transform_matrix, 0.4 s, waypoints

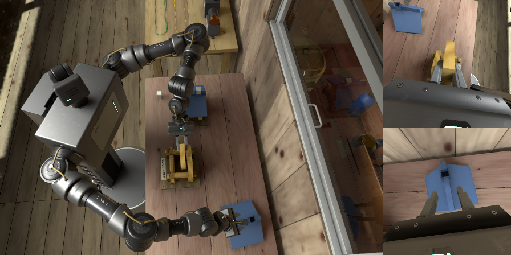R 781 -186 135, 50 30 -81, 51 -86 0, 47. L 450 28 267, 22 -59 -78, -94 -35 0, 22. Base. Camera 617 -417 1428, -12 43 -90, 96 29 1
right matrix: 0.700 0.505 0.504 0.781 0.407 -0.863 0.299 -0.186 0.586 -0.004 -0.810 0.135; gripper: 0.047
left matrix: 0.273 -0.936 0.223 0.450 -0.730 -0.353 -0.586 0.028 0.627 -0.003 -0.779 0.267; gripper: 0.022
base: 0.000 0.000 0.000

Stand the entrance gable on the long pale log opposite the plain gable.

right matrix: 0.701 0.505 0.504 0.781 0.407 -0.863 0.299 -0.186 0.586 -0.004 -0.810 0.134
left matrix: 0.280 -0.933 0.228 0.404 -0.722 -0.361 -0.590 -0.007 0.632 0.001 -0.775 0.200; gripper: 0.000
